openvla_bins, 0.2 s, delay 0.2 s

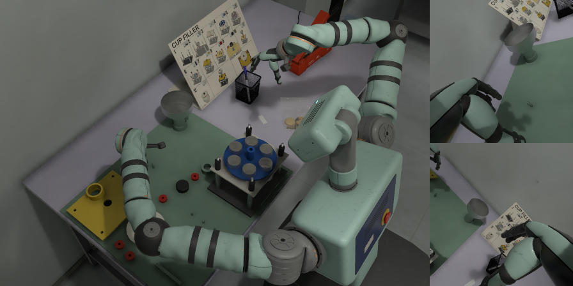R 162 -216 1328, 1 63 78, -78 -47 40, 81, tips 13 -10 103, 18 89 104, 3 90 105. L -230 38 1353, 10 64 76, 32 70 -64, 46, tips 13 1 105, 13 -80 105, 5 -37 62. Base. Camera 1993, -1 -63 -78

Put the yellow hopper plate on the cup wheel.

128 128 128 128 128 128 255 128 128 128 128 128 128 128 128 128 101 143 132 128 107 111 147 128 128 128 128 128 128 128 128 128 128 128 128
